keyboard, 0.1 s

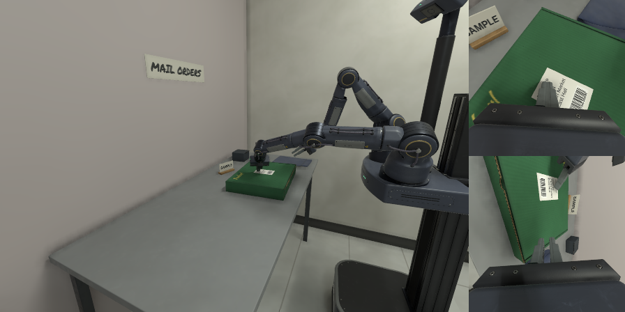R 373 353 1314, -72 62 31, -57 -79 25, 10. L 140 439 1273, 1 76 64, 100 0 -2, 0. Base. Camera 520, -1 27 96, 100 2 0

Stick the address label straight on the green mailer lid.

L> r3 z4
